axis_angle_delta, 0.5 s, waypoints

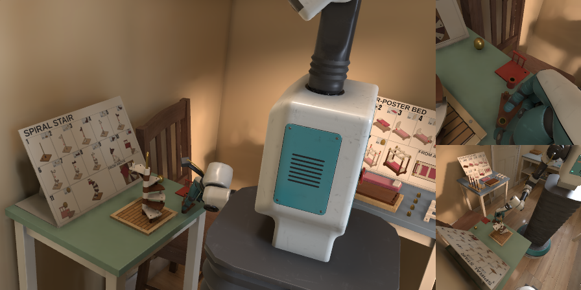R 379 -413 36, 43 9 -90, 21 -98 0, 14, tips 15 26 124, 15 67 126, 7 43 74, -10 40 66, -21 39 60. Base. Camera -84 852 872, 26 -87 -42, -94 -33 10

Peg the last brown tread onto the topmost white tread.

position: 0.1 0.0 -1.5; rotation: -0.21 -0.95 -0.25 0.1; gripper: 1.4; thumb: 0.0 0.0 0.0; index: 0.0 0.0 0.0; middle: 0.0 0.0 -0.1; ring: 0.0 -0.1 -0.1; little: 0.0 0.0 0.0
base: 0.0 0.0 0.0
